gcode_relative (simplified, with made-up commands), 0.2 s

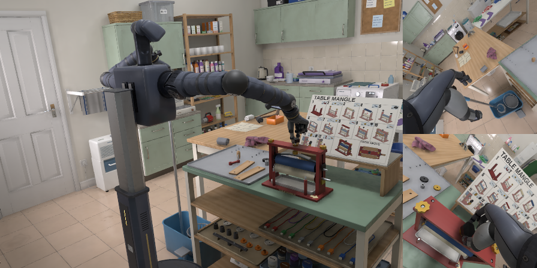R 455 -555 249, 1 1 -100, 99 10 1, 19, tips 13 23 124, 15 69 125, 7 45 63, -10 43 56, -22 42 51. L 411 345 512, 0 1 -100, -100 0 0, 75, tips 15 -2 125, 24 -92 125, 6 -92 126, -10 -40 66, -21 -40 59. Base. Camera -816 -1355 701, 63 73 -26, 74 -67 -8

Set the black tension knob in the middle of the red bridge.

T1 G91 G1 X-0.3 Y0.0 Z-0.2 A0.0 B0.1 C-11.9 S4.1
T2 G91 G1 X0.0 Y0.0 Z0.0 A0.0 B0.0 C0.0 S75.4
